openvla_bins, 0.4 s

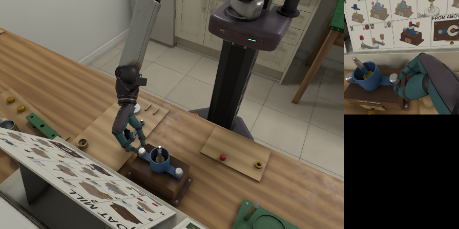R -106 100 751, 51 83 23, -66 55 -52, 6, tips 15 31 125, 16 61 125, 6 44 74, -10 40 66, -21 39 59. Base. Camera 730, 3 -67 -74

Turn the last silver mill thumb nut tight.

128 128 128 128 128 128 41 128 122 128 128 136 129 128 128 128 128 128 128 128 128 128 128 128 128
